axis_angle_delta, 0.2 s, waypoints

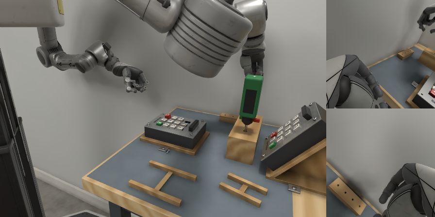R 670 -235 1038, 3 -23 -97, 74 66 -13, 10, tips 17 32 123, 18 70 124, 7 47 80, -10 43 71. L 362 23 980, 4 -72 -69, -99 -14 9, 3, tips 17 -36 122, 18 -65 124, 7 -47 81, -11 -44 71. Base. Camera 123 -764 1230, 37 85 -36, 92 -40 1

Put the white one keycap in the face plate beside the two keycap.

right position: 3.7 -3.8 -2.4; rotation: 0.31 0.33 0.89 9.0; gripper: 1.0; thumb: 0.0 0.0 0.0; index: 0.0 0.0 0.0; middle: -0.1 0.0 0.0; ring: 0.0 0.0 0.0
left position: 0.0 0.0 0.0; gripper: 0.4; thumb: 0.0 0.1 0.0; index: 0.0 0.0 0.0; middle: 0.0 0.0 0.0; ring: 0.0 0.0 0.1
base: 0.0 0.0 0.0
